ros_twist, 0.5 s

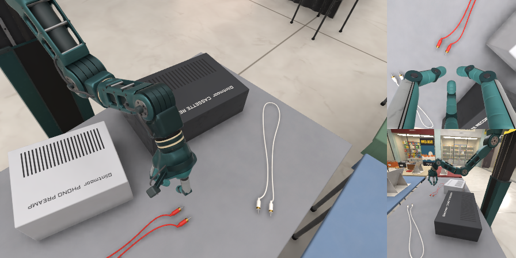R 620 44 967, 1 0 -100, -99 17 -1, 24, tips 0 -21 152, 17 10 152, -18 10 152. Base. Camera 838 -147 1563, -41 46 -79, 70 71 6

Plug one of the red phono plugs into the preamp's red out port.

twist: {linear: {x: 0.000, y: 0.001, z: -0.089}, angular: {x: 0.00, y: 0.00, z: 0.00}}
gripper: {position: 0.024}
thumb: {thumb_x: 0.000, thumb_y: 0.000, thumb_z: 0.000}
index: {index_x: 0.000, index_y: 0.000, index_z: 0.000}
middle: {middle_x: 0.000, middle_y: 0.000, middle_z: 0.000}
cmd_vel: {linear: {x: 0.000, y: 0.000}, angular: {z: 0.000}}
